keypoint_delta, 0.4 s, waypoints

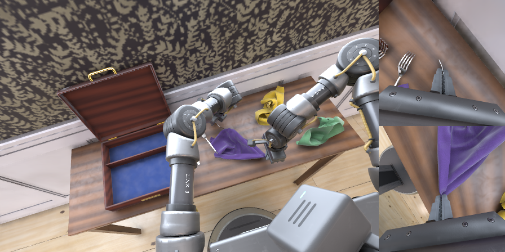R 208 846 312, -1 100 0, -15 0 99, 3. L -10 868 517, -19 97 17, 65 0 76, 3. Base. Camera 883, -13 86 49, 99 15 0

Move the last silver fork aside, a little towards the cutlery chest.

R504500498502500495500501504 L499500500496500498502500505
